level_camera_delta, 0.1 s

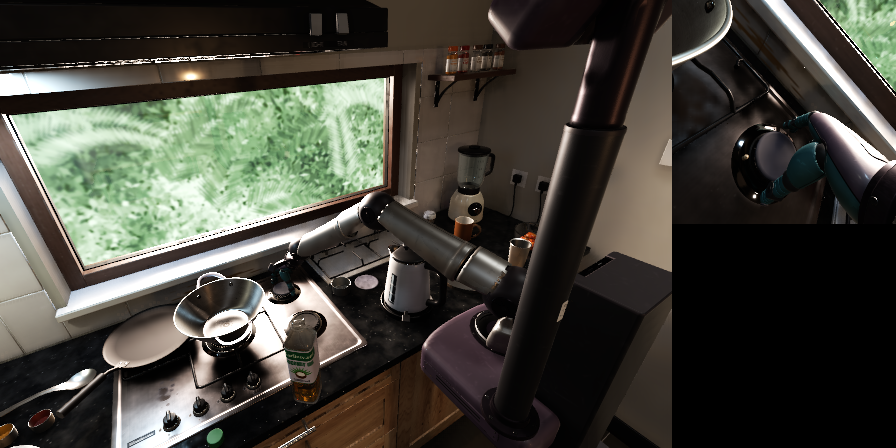R -239 762 987, -1 100 1, -71 -1 71, 96, tips 15 -13 123, 24 104 125, 6 107 125, -10 41 62, -22 40 56. Base. Camera 790, -2 46 89, 100 5 0

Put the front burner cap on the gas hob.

R500489500500500500500t500500500i500502500m500501500r500500502l501500502 B500500500
